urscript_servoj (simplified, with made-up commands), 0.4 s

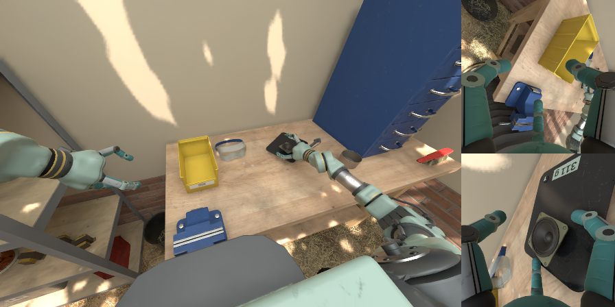R joints 13 55 -17 89 -151 28 14, 611 -496 57, 91 -1 -41, -41 -2 -91, 111, tips 0 -61 146, 54 31 146, -59 30 146. L joints 76 60 -62 128 -126 92 18, 469 201 231, 39 -37 -85, 83 -27 50, 92, tips 0 54 146, 46 -27 147, -47 -27 147. Torso joints 441. Camera 103 -23 600, 69 -20 -69, -28 -96 0
right: servoj([0.2228, 0.9612, -0.2923, 1.5523, -2.6440, 0.4910, 0.2493])
right: rq_move(56)
right: set_thumb([0.000, -0.061, 0.146])
right: set_index([0.054, 0.031, 0.146])
right: set_middle([-0.059, 0.030, 0.146])
left: servoj([1.3213, 1.0491, -1.0751, 2.2357, -2.1934, 1.6031, 0.3062])
left: rq_move(90)
left: set_thumb([0.000, 0.054, 0.146])
left: set_index([0.046, -0.027, 0.147])
left: set_middle([-0.047, -0.027, 0.147])
set_torso([0.441])

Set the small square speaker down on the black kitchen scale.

right: servoj([0.3300, 1.1386, -0.4358, 1.6657, -2.5028, 0.8286, 0.1863])
right: rq_move(51)
right: set_thumb([0.000, -0.061, 0.147])
right: set_index([0.053, 0.030, 0.146])
right: set_middle([-0.058, 0.040, 0.145])
left: servoj([1.3218, 1.0497, -1.0746, 2.2372, -2.1931, 1.6033, 0.3068])
left: set_thumb([0.000, 0.055, 0.147])
left: set_index([0.047, -0.027, 0.147])
left: set_middle([-0.047, -0.027, 0.146])
